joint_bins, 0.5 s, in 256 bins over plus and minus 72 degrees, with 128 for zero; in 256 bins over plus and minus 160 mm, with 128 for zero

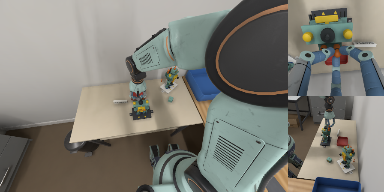R joints -30 13 112 -3 46 -28, 363 223 191, 0 4 -100, 50 87 3, 11, tips 0 -12 146, 14 8 147, -11 7 146. Torso joints 251. Base. Camera 42 206 705, 53 -3 -85, -6 -100 0

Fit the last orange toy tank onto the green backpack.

128 129 128 128 127 128 29 127 121 130 138 134 132 120 132 131 128 128 128 128
